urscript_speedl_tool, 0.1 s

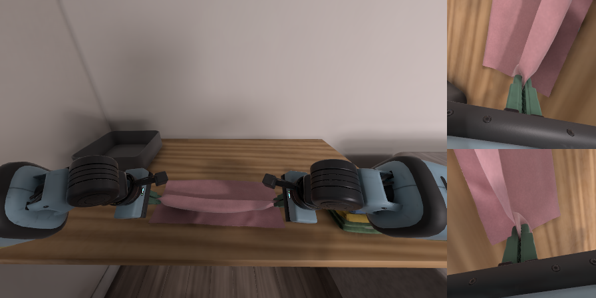R 162 357 303, -14 84 53, 7 -53 85, 2. L -203 357 313, 13 84 53, 6 53 -85, 3. Base. Head 0 30. Camera 1180, 0 50 87, 100 0 0

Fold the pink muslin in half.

speedl(in_tool([-0.015, -0.067, 0.015, 0.00, 0.00, 0.00]), a=5) # right
rq_move(255) # right
speedl(in_tool([-0.007, 0.058, 0.037, 0.00, 0.00, 0.00]), a=5) # left
rq_move(255) # left
set_base([0.000, 0.000, 0.00])
set_head([0.00, 0.00])
